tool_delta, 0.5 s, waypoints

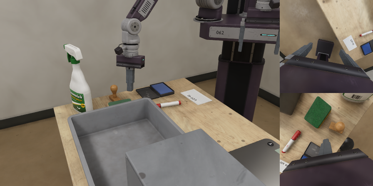R -60 485 975, -6 99 -16, -93 0 36, 0. L 422 299 889, 0 100 0, -93 0 36, 110. Camera 532, -2 46 89, 100 4 0

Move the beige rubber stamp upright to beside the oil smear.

R528527458496507520546 L500500500500500500500
